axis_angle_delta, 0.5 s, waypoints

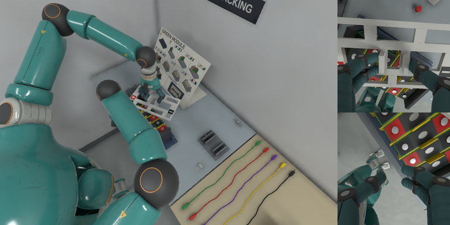R 290 189 178, 1 0 -100, 95 -32 1, 24, tips 0 -21 145, 12 20 147, -12 20 147. L 440 281 187, -1 0 -100, 66 -75 0, 44, tips 0 31 146, 12 -30 147, -12 -30 146. Base. Camera 337 -166 770, 20 50 -84, 91 -41 -2

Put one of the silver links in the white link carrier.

right position: 4.0 -12.1 -0.8; rotation: 0.02 0.02 1.00 10.1; gripper: 2.4; thumb: 0.0 0.0 0.0; index: 0.0 0.0 0.0; middle: 0.0 0.0 0.0
left position: -3.5 -1.9 0.1; rotation: -0.01 -0.04 -1.00 14.4; gripper: 2.9; thumb: 0.0 -0.6 -0.1; index: 0.0 0.4 -0.1; middle: 0.0 0.4 0.0
base: 0.0 0.0 0.0
